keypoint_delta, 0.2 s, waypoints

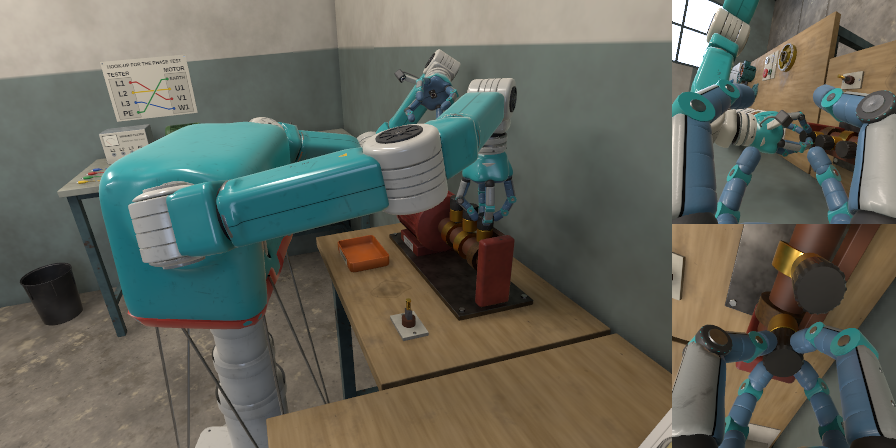R 257 325 724, 1 100 -1, 99 -1 -17, 22, tips 0 -16 120, 16 0 120, 0 19 121, -20 0 121. L 186 154 912, -33 33 -88, -83 34 44, 60, tips 0 37 123, 37 0 123, 0 -37 123, -37 0 123. Base. Camera 505, -3 40 91, 100 8 0

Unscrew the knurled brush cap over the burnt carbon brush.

R499499500514499482482499515t500515491i478501487m499474484r527501484 L500500500t500500500i500500500m500500500r500500500 B500500500
